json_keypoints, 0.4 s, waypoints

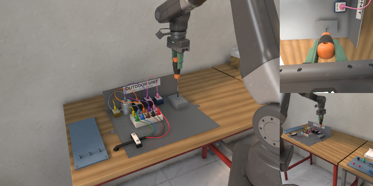R 450 -383 990, 4 3 -100, 77 -64 1, 31. Base. Camera 168 496 1333, 43 -78 -46, -89 -44 -10
{"arm": {"points": [445.3, -385.9, 1110.1, 429.9, -366.4, 989.9, 469.2, -399.1, 990.5]}, "base": [0.0, 0.0, 0.000]}

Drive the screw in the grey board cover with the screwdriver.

{"arm": {"points": [447.1, -387.6, 1102.1, 429.5, -376.8, 982.0, 469.5, -388.6, 982.4]}, "base": [-0.5, -0.1, 0.000]}
